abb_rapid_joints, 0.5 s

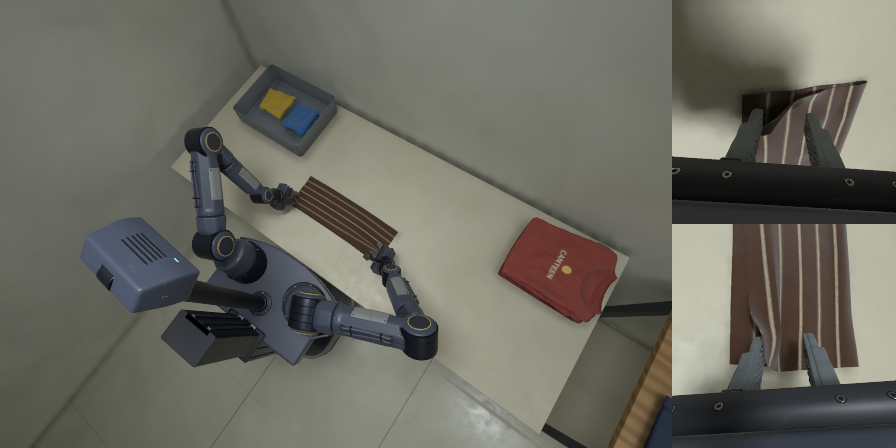R joints 64 56 32 119 0 2 -148, 404 -238 40, 40 51 -76, 89 -1 46, 36. L joints 19 52 1 129 3 -30 61, 410 213 36, 45 -14 -88, 89 -1 46, 40. Torso joints 589. Base. Camera 151 -401 1341, 19 27 -94, 56 -82 -13
T_ROB_R: MoveAbsJ [63.9,56.2,31.8,118.9,0.0,2.0,-148.1], vmax, fine, tool0;
T_ROB_R: g_MoveTo 35.9;
T_ROB_L: MoveAbsJ [19.3,52.2,0.5,128.7,2.5,-29.7,61.2], vmax, fine, tool0;
T_ROB_L: g_MoveTo 39.9;
Set_torso [589.2];
Set_base [0.0,0.0,0.0];

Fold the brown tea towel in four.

T_ROB_R: MoveAbsJ [62.4,54.2,30.1,120.7,0.9,1.1,-146.7], vmax, fine, tool0;
T_ROB_L: MoveAbsJ [18.8,50.9,0.1,129.7,3.4,-28.1,61.0], vmax, fine, tool0;
